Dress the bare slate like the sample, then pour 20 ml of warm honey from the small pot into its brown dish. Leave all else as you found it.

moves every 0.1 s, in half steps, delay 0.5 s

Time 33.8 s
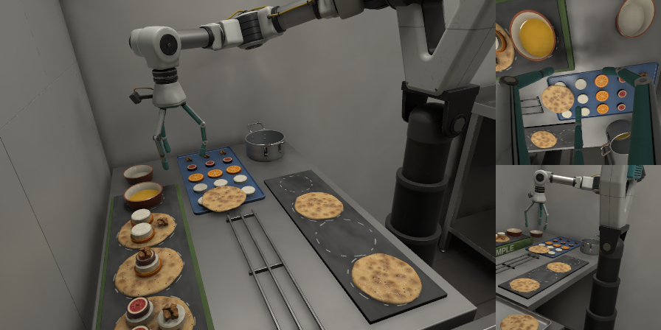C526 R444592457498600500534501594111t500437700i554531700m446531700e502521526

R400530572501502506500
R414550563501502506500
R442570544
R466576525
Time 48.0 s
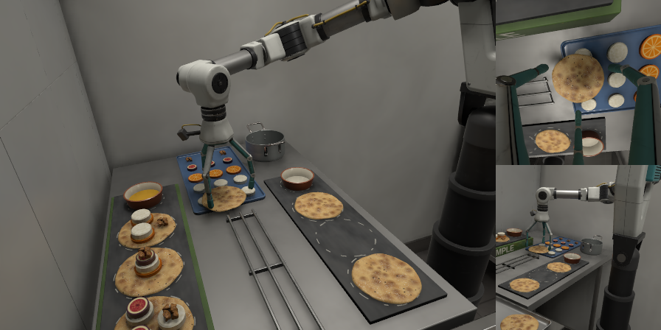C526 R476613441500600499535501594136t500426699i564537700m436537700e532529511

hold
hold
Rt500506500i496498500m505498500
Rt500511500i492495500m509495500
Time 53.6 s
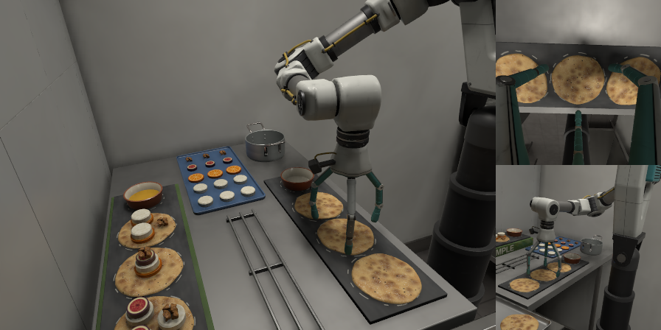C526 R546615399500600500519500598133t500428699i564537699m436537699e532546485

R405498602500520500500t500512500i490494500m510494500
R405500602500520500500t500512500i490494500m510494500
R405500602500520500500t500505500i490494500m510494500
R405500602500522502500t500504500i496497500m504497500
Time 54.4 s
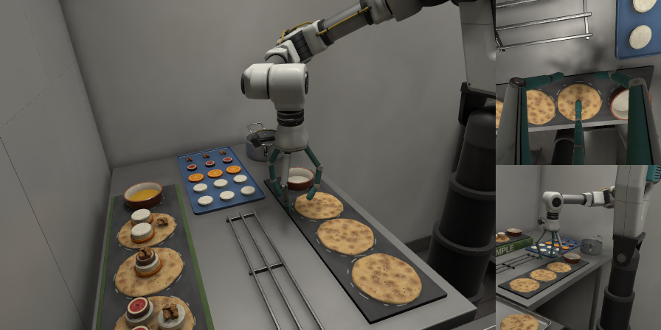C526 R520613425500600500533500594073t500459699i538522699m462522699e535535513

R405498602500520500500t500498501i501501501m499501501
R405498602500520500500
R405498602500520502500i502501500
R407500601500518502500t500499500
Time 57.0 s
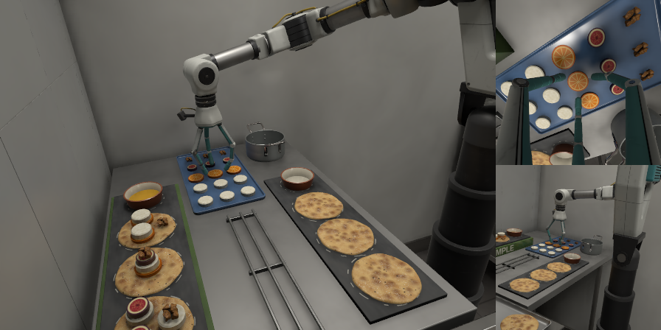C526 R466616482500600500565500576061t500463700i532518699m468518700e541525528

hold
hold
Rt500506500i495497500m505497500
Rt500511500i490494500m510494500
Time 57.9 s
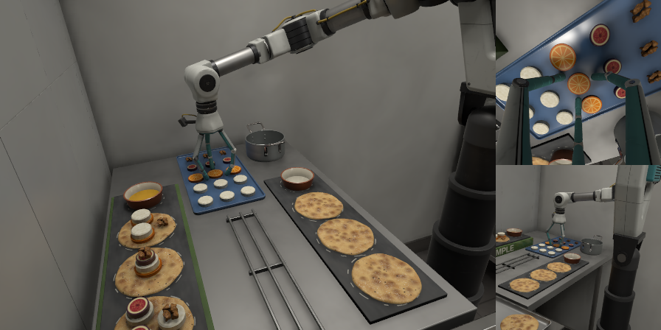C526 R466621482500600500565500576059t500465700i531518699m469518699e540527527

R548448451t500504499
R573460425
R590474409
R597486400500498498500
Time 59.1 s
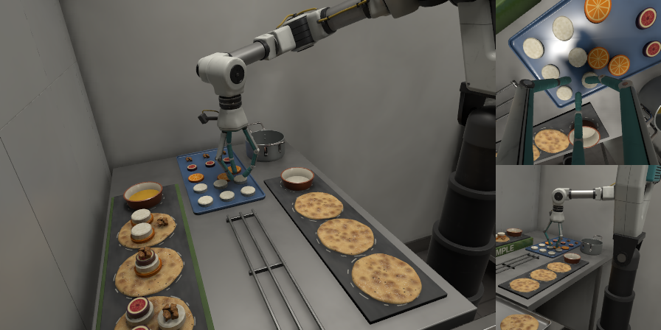C526 R487613460500600500564500577031t500477698i519511698m482511698e541526529

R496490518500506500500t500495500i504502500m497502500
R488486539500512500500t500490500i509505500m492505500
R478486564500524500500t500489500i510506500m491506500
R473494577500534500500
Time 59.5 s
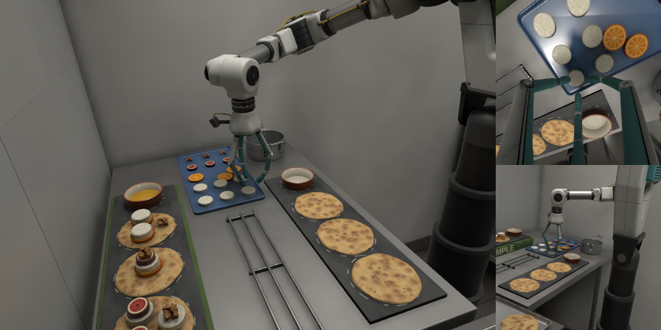C526 R494613453500600500564500577037t500475699i521512699m478512699e541527527

R470500585500540502500
R472504583500542502500
R472506583500544502500
R472508581500544500500
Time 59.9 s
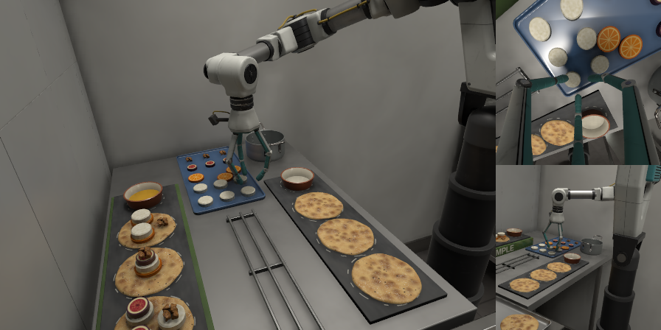C526 R492612456500600500567500574051t500468699i527516699m473516699e542527528

R471510579500540500500
R475510573500534500500
R480514560500524500500
R486514546500516502500
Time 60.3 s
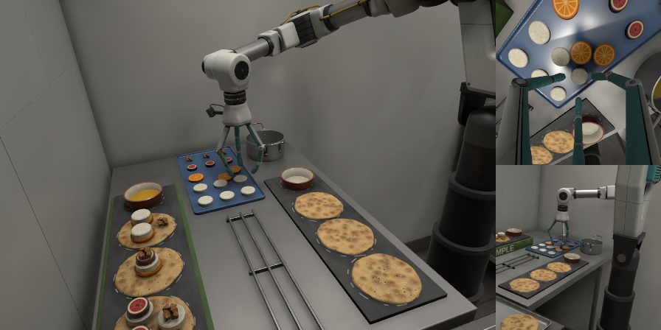C526 R487612469500600500581500558061t500463699i532519699m468519699e545524534

R493510527
hold
hold
hold
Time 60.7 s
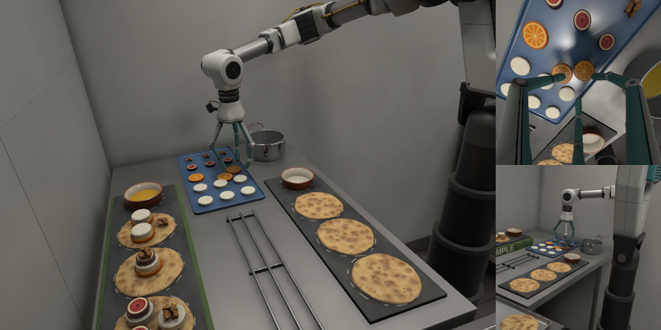C526 R482614482500600500592500539061t500463699i532519699m468519699e548522538

hold
R500508500
R498520502
R498526502
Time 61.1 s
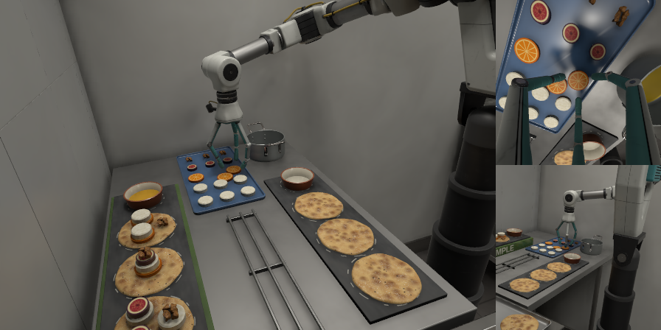C526 R481616487499600500594501534061t500463699i532519699m468519699e550521540

R500524500
R502514500
hold
hold
R504498498
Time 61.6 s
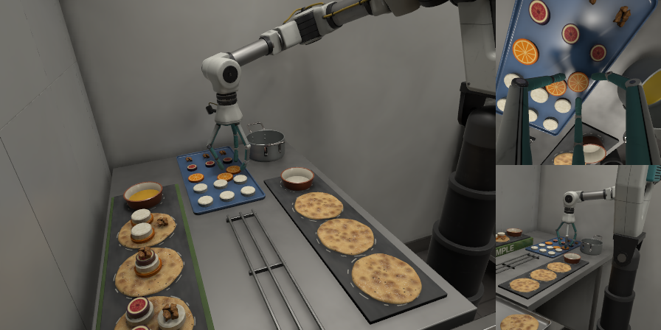C526 R480618487500600500594500535061t500463699i532519699m468519699e550522539

hold
hold
Rt500505500i496497500m504497500
Rt500511500i491495500m509494500
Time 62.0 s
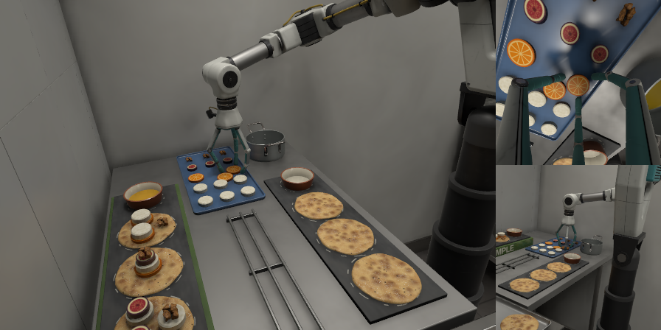C526 R480621487500600500594501535061t500463699i532519699m469519699e550523539

Rt500503500i496498500m504498500
Rt500504499i494497499m506497499
Rt500504499i494497499m506496499
hold
R504486496i495497499
R507464491m505497499
R521450472
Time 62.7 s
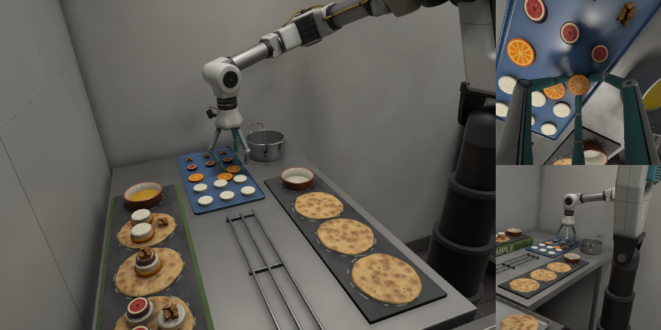C526 R480621487500600500594500535048t500470699i527515699m474515699e549523539

R546448439
R570460411
R582474390
R587486383
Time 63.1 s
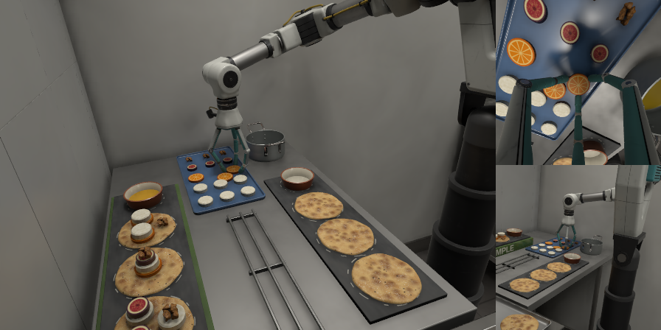C526 R480620487500600500594500535046t500471699i526515699m475514699e549523539

R591490379500498498500
R591492379
R591494379
R591494379500498498500
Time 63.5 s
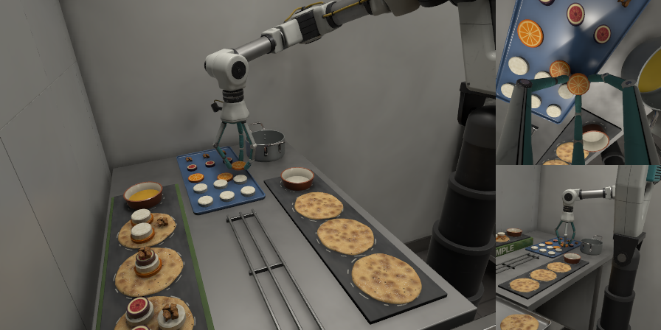C526 R487613478499600500594501535046t500471699i526515699m475514699e550521539

R591494379e468536443
R593494379
R591494379
R593496379m506498499
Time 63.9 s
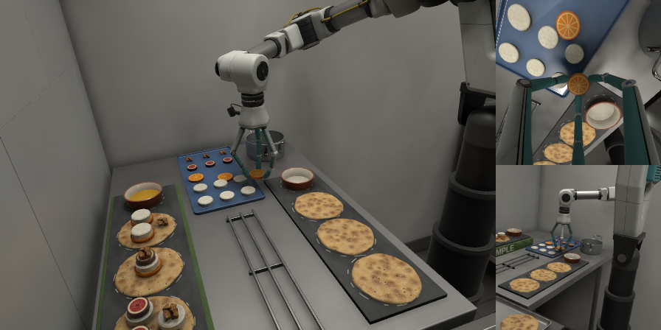C526 R499612461499600500594501535046t500471699i526515699m475514699e547525535

R591494379500498500500
R591494379
R591494379
R589496383500498500500
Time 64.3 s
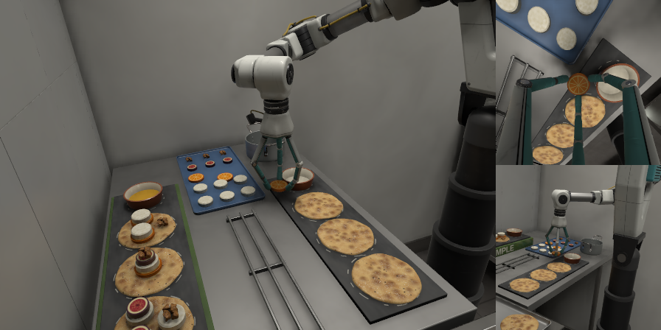C526 R516611440500600500593500536045t500471699i526515699m475514699e542532525

R589500385
R579508398
R564520417
R545530443
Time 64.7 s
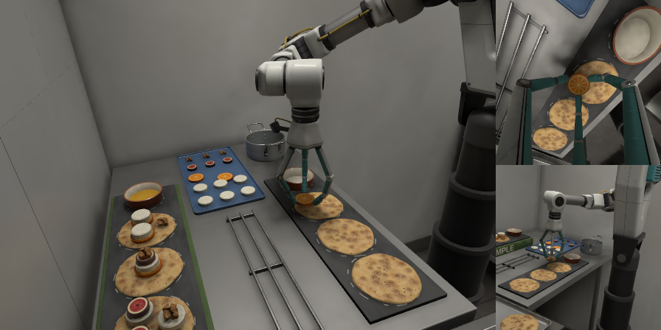C526 R530611420500600500593500537045t500471699i526515699m475515699e537539510

R527534467i494498499m505497499
R513530487
R506518495
hold
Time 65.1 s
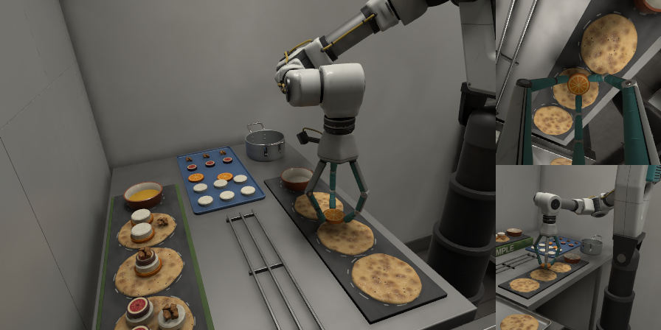C526 R543612403500600500593500537045t500471699i526514699m475515699e534547492

hold
hold
hold
hold
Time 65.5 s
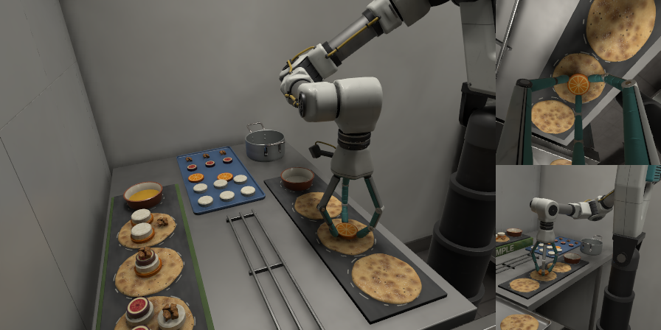C526 R547616397500600501593500537045t500471699i525515699m475515699e535551485

Rt500502500i496499500m504498499
R502496500t500501500i499500500m501499500
R502492500t500499500i501500500m499500500
R502488498t500499500i501500500m499501500
R504478498t500498500i502501500m498501500
R500472502t500497500i502501500m498501500
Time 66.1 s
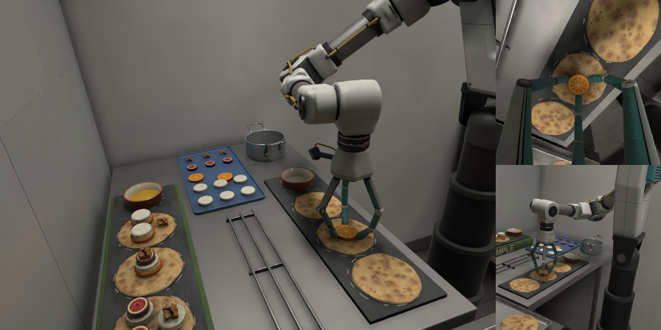C526 R547618397500600500593500537045t500471699i525515699m475515699e536552485

R480466524500502500500t500495500i504503500m495503500
R457468550500506500500t500495500i504502500
R433476575500510500500
R420488590500512500500
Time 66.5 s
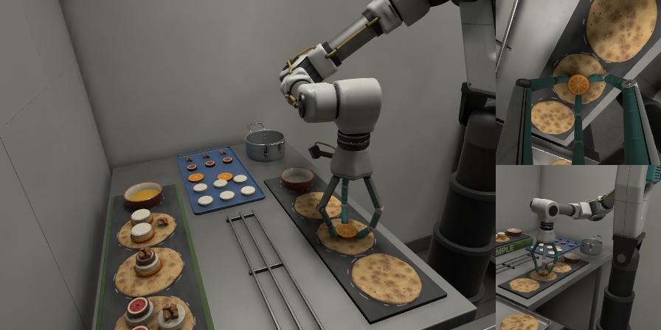C526 R547617397500600500593500537048t500470699i527515700m474515700e535551485

R413496597500514500500
R409500599500516500500
R409502601500518502500
R409502601502518502500
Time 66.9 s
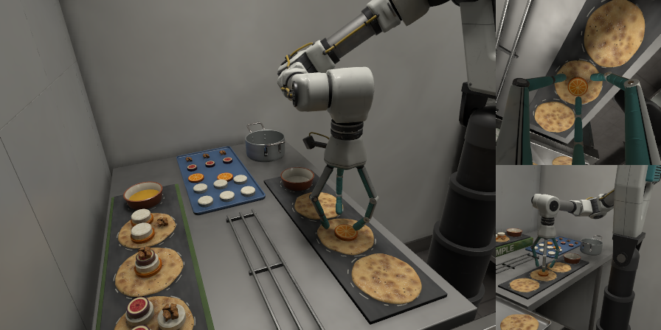C526 R543612402500600500593500536058t500464699i531518700m469518700e534549488

R409502601502520502500
R409502599500520500500
R407502599500520500500
R409502601500520500500
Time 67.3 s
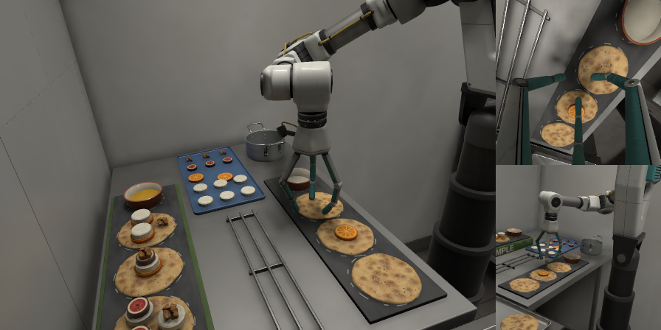C526 R529611417501600500596500528060t500464699i531518700m469518700e535543504

R409500601500520502500
R409502601500520502500
R409502601500520502500
R409502601500518502500
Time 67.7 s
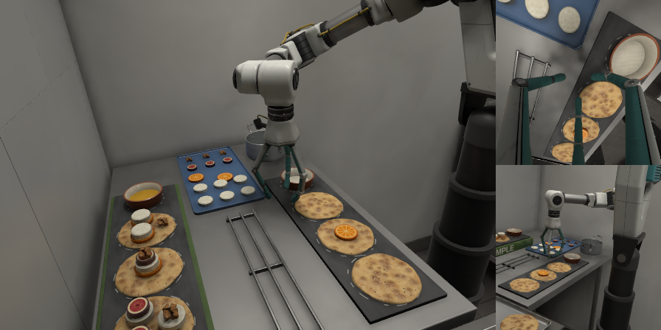C526 R514612433500600500598500518060t500464699i531518700m469518700e539537517

R411502599500518502500
R415502595500516502500
R424502584502512502500
R435504573502510500500
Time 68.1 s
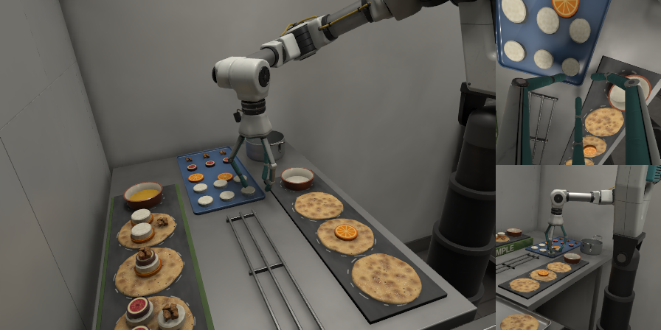C526 R498613449500600500600500507060t500464699i531518700m469518700e542532525

R449508555
R464510540
R480508524500502502500
hold
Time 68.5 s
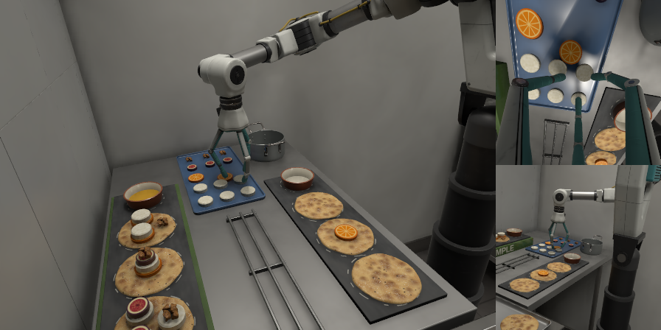C526 R484614465500600500600500497060t500464699i531518700m469518700e544529530

hold
hold
hold
R502510498500492500500
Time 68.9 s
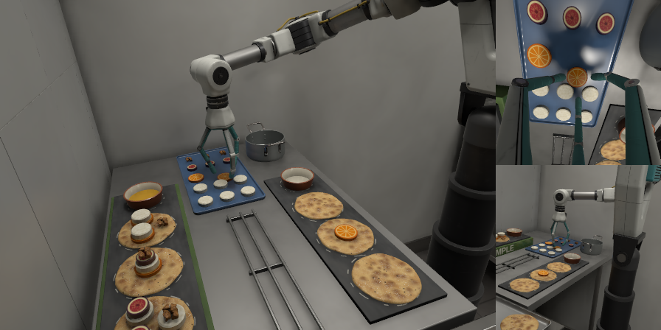C526 R475616474501600500600499494060t500464699i531518700m469518700e543528530

R502520498500486500500
R504526498500486500500
R502524498
R504516498
hold
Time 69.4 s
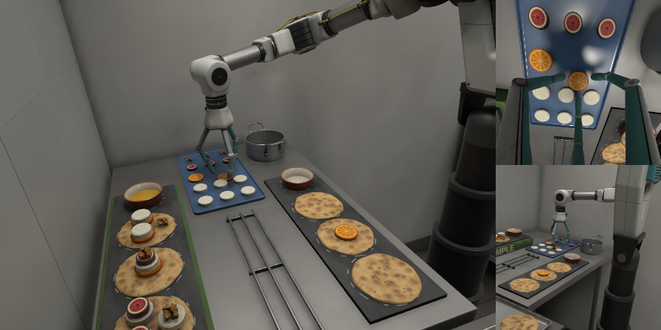C526 R474616475500600500600500493060t500464699i531518700m469518700e543528530

hold
Rm499500500
hold
Ri501501500
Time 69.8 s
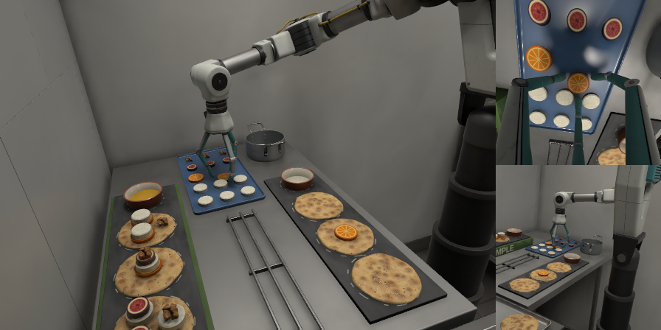C526 R474620475500600500600500500060t500464699i531518700m469518700e543529529

Rt500505500i495497500m505497500
Rt500511500i491495500m509495500
Rt500503499i495498499m505497499
Rt500504499i494497499m506496499
Rt500504499i493496499m505497499
Ri494496499m506497499
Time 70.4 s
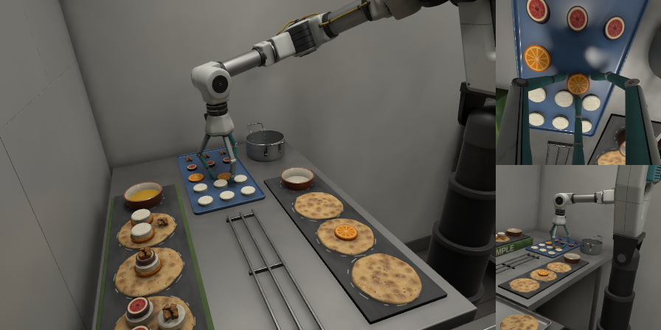C526 R474621475500600500600500500059t500464699i531518699m469518699e543530529

R504484498
R504462498
R523444484i494497499
R553436463
R585446442
R606460428500498500500
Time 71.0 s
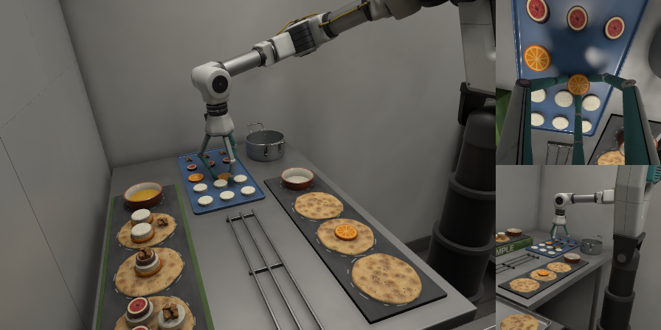C526 R474621475500600500600500500046t500471699i526515699m475514699e543530529

R619476418
R623486416
R625490416500498498500
R624492414500496498500
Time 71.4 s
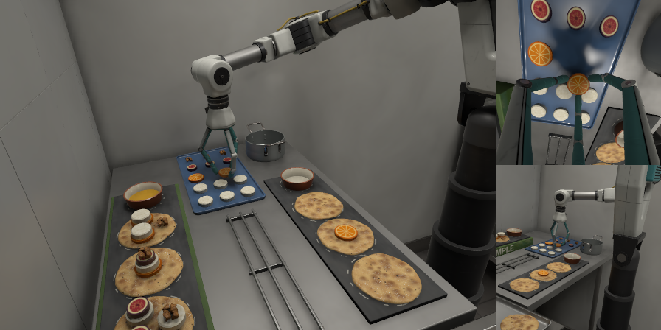C526 R477615473500600500600500500045t500471699i525515699m475514699e544527531

R625494416e494516484
R624494414
R623496416
R619502420500498500500
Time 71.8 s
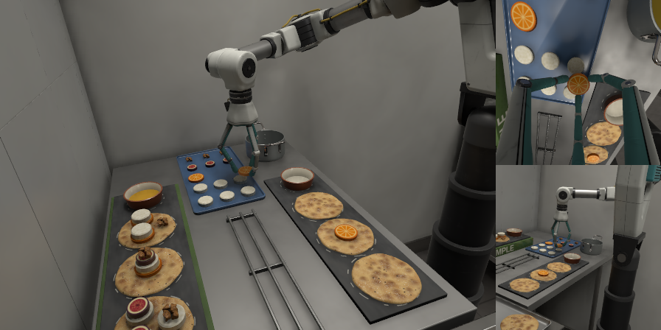C526 R494610461499600500600501501045t500471699i525515699m475514699e546527533

R602516430
R577532446
R551542465
R529544483500500498500
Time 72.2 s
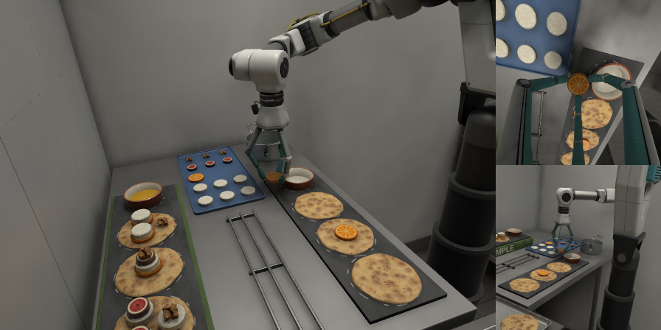C526 R514609448500600500600500502045t500471699i525515699m475514699e545530530

R515534492
hold
hold
R502502500
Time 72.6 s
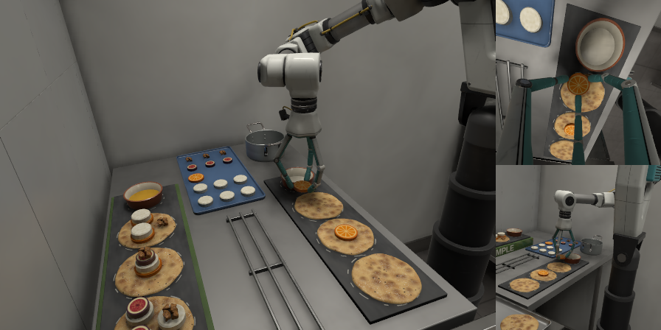C526 R530611436499600500600501503045t500471699i525515699m475514699e543536524

hold
R502498500
hold
hold
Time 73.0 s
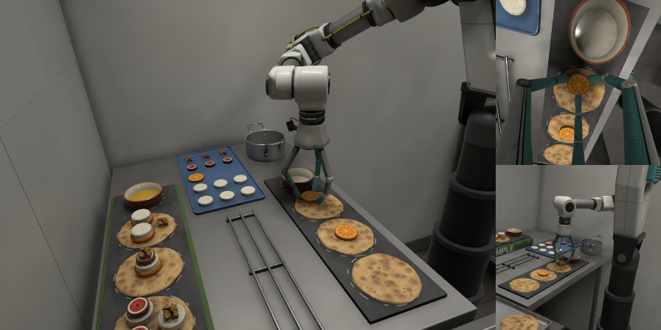C526 R534617434500600500600500503045t500471699i525515699m475514699e544540522

Rt500502500i497499500m503499500
R502494498t500499500i500500501m500500501
R502492498i501500500m499500500
R502488498t500498500i501501500m499501500
R504480500t500498500i502501499m498501499
R498470502t500497500i502501500m497502500
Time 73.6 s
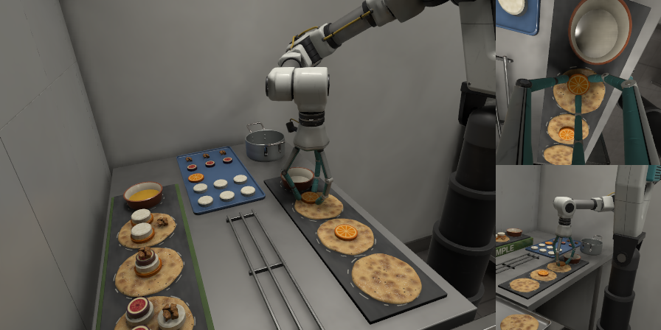C526 R534618434500600500600500503045t500471699i525515699m475514699e544540522

R477458512500504500500t500495500i505502500m495503500
R450454525500508500500i504502500
R422462542500516500500
R399476554500522500500
